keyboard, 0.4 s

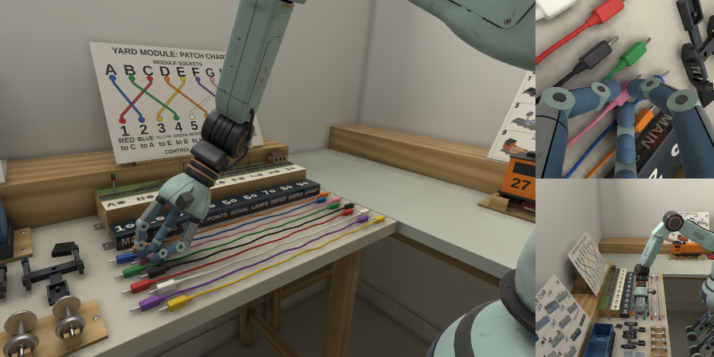R -193 308 474, -50 79 -37, -83 -31 46, 11, tips 0 -13 146, 10 5 147, -14 9 146. Base. Camera 326, 1 33 94, 100 -4 0

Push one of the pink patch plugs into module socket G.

> r16 x11 thumb 0 4 -2 index -6 -3 -2 middle 6 -4 -2
